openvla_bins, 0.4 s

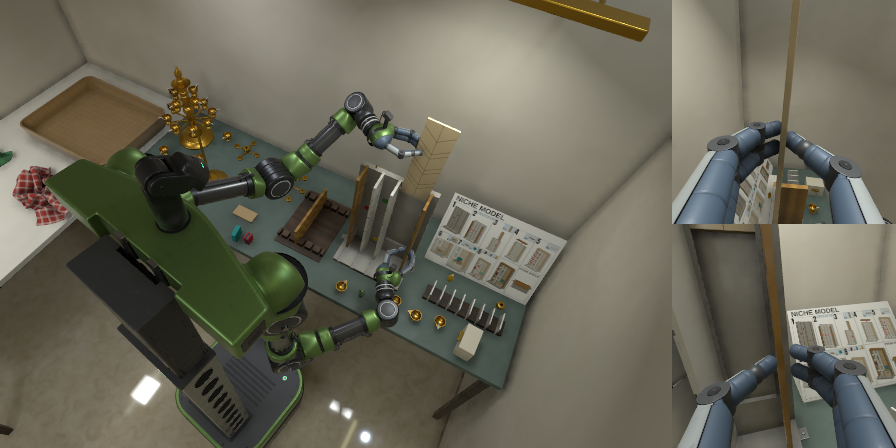R 244 100 1465, 61 -66 44, 79 53 -30, 13, tips 0 -16 145, 12 14 147, -12 14 146. L 239 -214 1224, 89 41 -18, -44 74 -51, 0, tips 0 8 145, 12 -9 146, -12 -9 146. Base. Camera 2276, 6 -56 -83

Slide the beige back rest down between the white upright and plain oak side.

128 128 128 128 128 128 26 128 128 128 128 128 128 128 128 128 124 129 135 123 130 126 0 128 128 128 128 128 128 128 128 128 128 128 128
